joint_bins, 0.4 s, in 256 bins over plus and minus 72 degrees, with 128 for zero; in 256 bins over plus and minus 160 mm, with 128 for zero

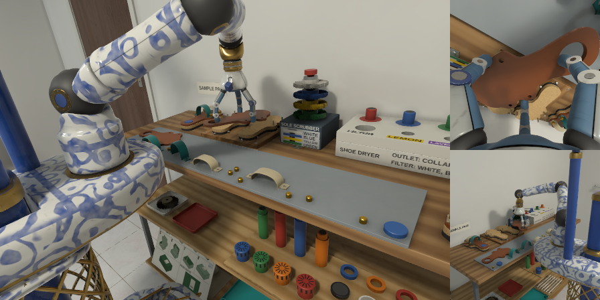R joints -118 -65 -96 106 -67 78 -50, 500 -73 115, -1 1 -100, 0 100 1, 117, tips 0 -67 147, 58 33 146, -58 32 146. Torso joints 541. Base. Camera -159 -640 370, 66 64 -40, 66 -74 -10

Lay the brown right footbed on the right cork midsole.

104 118 123 89 123 138 80 184 128 128 128 129 127 128 128 128 128 128 128 128 128
